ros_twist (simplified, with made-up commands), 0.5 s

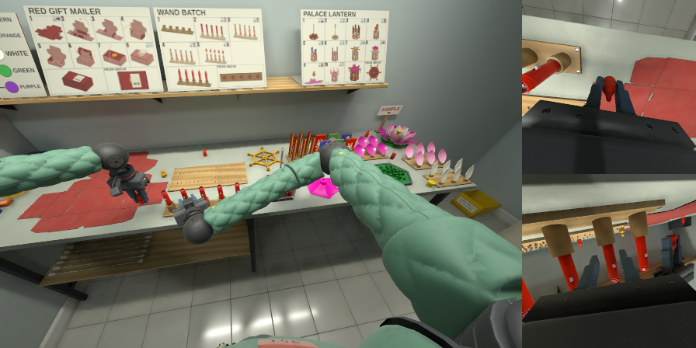R 631 216 76, 87 39 -31, -41 91 0, 36. L 656 393 80, 0 0 -100, 9 100 0, 22. Base. Camera 145 -7 615, 74 -11 -67, -15 -99 1

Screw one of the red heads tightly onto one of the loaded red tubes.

right_twist: {linear: {x: 0.015, y: 0.006, z: -0.006}, angular: {x: 0.00, y: 0.00, z: 0.00}}
right_gripper: {position: 0.036}
left_twist: {linear: {x: -0.006, y: -0.136, z: 0.133}, angular: {x: 0.00, y: 0.00, z: 1.62}}
left_gripper: {position: 0.000}
cmd_vel: {linear: {x: 0.000, y: 0.000}, angular: {z: 0.000}}
